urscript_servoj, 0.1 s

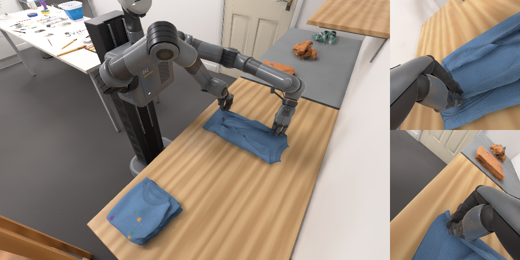R joints 130 17 -119 110 134 -1 -6, 401 182 38, -1 -1 -100, 6 100 -1, 0, tips 15 41 124, 23 46 123, 6 50 126, -13 48 121. L joints 71 35 -52 49 104 -76 -65, 700 141 45, 0 1 -100, -9 100 1, 0, tips 16 -38 125, 24 -52 125, 6 -50 126, -13 -48 121. Torso joints 562. Camera 719 -583 733, -38 57 -73, 85 53 -3
servoj([2.2673, 0.2905, -2.0822, 1.9115, 2.3318, -0.0232, -0.1048]) # right
rq_move(255) # right
set_thumb([0.015, 0.041, 0.124]) # right
set_index([0.023, 0.046, 0.123]) # right
set_middle([0.006, 0.050, 0.126]) # right
set_ring([-0.013, 0.048, 0.121]) # right
servoj([1.2313, 0.6186, -0.9097, 0.8539, 1.8131, -1.3293, -1.1315]) # left
rq_move(255) # left
set_thumb([0.016, -0.038, 0.125]) # left
set_index([0.024, -0.052, 0.125]) # left
set_middle([0.006, -0.050, 0.126]) # left
set_ring([-0.013, -0.048, 0.121]) # left
set_torso([0.562])

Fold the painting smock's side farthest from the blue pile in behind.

servoj([2.2676, 0.2913, -2.0988, 1.9269, 2.3301, -0.0026, -0.1090]) # right
set_thumb([0.023, 0.079, 0.102]) # right
set_index([0.022, 0.026, 0.112]) # right
set_middle([0.006, 0.036, 0.118]) # right
set_ring([-0.012, 0.048, 0.121]) # right
servoj([1.2244, 0.5998, -0.9140, 0.8598, 1.8013, -1.3095, -1.1194]) # left
set_thumb([0.023, -0.080, 0.102]) # left
set_index([0.022, -0.028, 0.113]) # left
set_middle([0.006, -0.036, 0.117]) # left
set_ring([-0.013, -0.049, 0.121]) # left
